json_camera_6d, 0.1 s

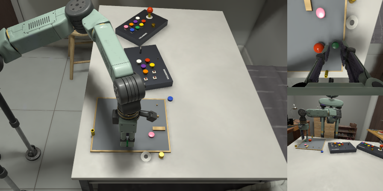R -54 141 845, -7 64 76, 1 77 -64, 30. Camera 789, 7 -65 -76
{"arm": {"position": [-0.054, 0.141, 0.845], "rotation": [0.998, 0.036, 0.056, 0.008, 0.766, -0.643], "gripper": 0.030}}

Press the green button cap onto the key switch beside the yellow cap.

{"arm": {"position": [-0.054, 0.143, 0.847], "rotation": [0.998, 0.038, 0.057, 0.009, 0.760, -0.649], "gripper": 0.030}}
